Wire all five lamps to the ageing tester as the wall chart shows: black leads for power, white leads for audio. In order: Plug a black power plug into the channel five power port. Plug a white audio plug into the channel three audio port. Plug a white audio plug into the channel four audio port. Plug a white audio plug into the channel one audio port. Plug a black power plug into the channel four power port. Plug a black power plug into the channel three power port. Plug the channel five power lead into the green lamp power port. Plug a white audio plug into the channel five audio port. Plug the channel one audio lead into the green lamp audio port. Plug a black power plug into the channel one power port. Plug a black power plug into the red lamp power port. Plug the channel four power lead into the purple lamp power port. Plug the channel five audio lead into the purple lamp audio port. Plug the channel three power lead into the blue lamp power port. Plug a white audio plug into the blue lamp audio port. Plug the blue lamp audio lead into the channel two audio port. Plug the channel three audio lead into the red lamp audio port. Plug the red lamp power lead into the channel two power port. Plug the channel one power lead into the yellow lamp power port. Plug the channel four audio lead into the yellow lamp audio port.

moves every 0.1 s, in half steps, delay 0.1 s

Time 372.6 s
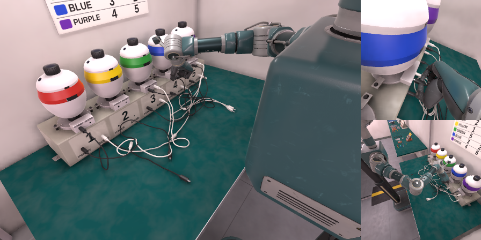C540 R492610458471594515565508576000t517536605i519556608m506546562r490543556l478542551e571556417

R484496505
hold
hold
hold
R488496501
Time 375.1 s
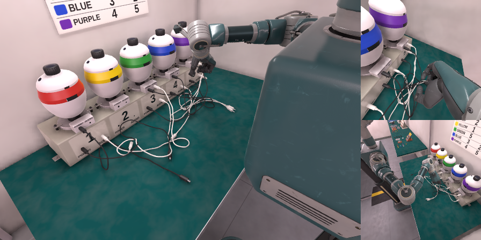C540 R513596441470594515565508576009t517530606i518565608m506543574r490541566l478540558e593549416

Rl501500501
hold
Rt512506503i499507504m500500505r500499501
Rt535522500i498530511m498511532r499500517l500499506
Rt545540489i503557503m497554551r496527548l497506528
Rt534552475i505565485m498597528r493579545l487540543
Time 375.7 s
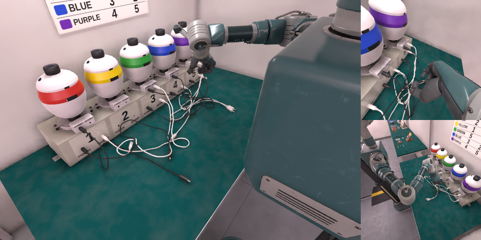C540 R513596441471594515565508576009t542542610i516585617m505547596r490539578l479539564e593549416

Rt507553467i508545480m500596493r494597513l477574524
Rt492536476i507520486r496574483l483571499
Rt494516486i505503497m501513490r500523488l495538486
Rt498500501i499489510m500491506r500503498l501513489
Rt497485511i492461525m499457520r501475514l502498501
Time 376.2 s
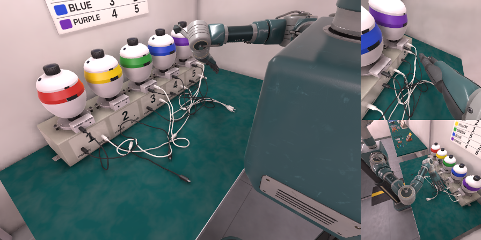C540 R513596441471594515565508576028t562602573i526640600m504649607r483638605l458616592e593549416

Rt487471515i491431526m500413502r503433510l507463514
Rt475460508i495422513m502410465r506409476l515428497
Rt468458495m503444450r506433451l516432468
Ri501477497m502483465r503473454l504463458
Rt487485495i500496499l505491475
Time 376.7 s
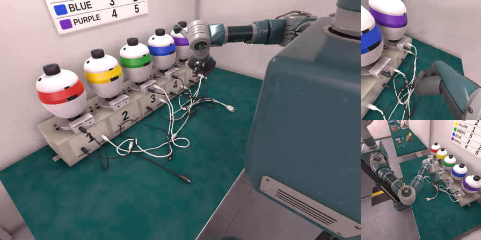C540 R513596441471594515565508576000t529550583i517552626m506544577r490540573l475539569e593549416

Ri500497499m500499497r500500493l503500494
R504498496500502500500t498498499m500500499l502500496
R517496488500510500500t497498499
R530496481500522500500i500498500
R542498474500540498500
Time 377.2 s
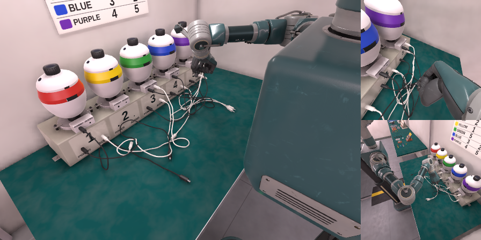C540 R515595440471594516568509573000t522545581i517549625m506544574r490540566l478539560e593549416

R546502472500556496500e484498503
R542506472498564496500e477464510
R536506475498564496500e471440513
R536504479498566496500e473436511
R538502478498572496500e475446508
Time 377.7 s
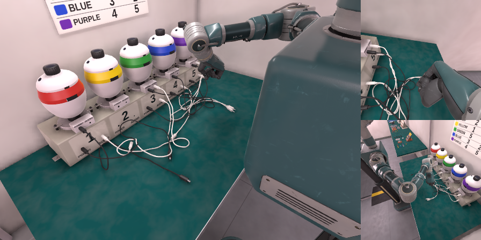C540 R525597434483595526594507533000t521544580i517547624m506544574r490540566l478539559e590543417

R538504478498576496500
R536504479496578496500
R534506479496578498500
R532504481496578500500
R533508483496576500500
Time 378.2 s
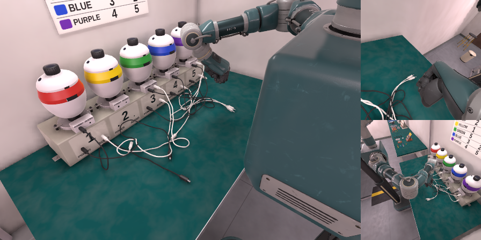C540 R535598430503596528595506469000t521544580i517547624m506544574r490540566l478539559e586536418

R533508485496576500500
R533512485496578500500
R531512487496578500500
R531514491496576502500
R531518493496576502500
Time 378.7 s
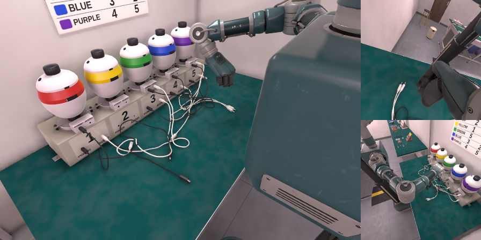C540 R543601426518597517555504417000t521544580i517547624m506544574r490540566l478539559e592538417

R530524497496576502500
R526528502496576502500
R519532508498576504500
R513534515500576504500
R508538519500576504500
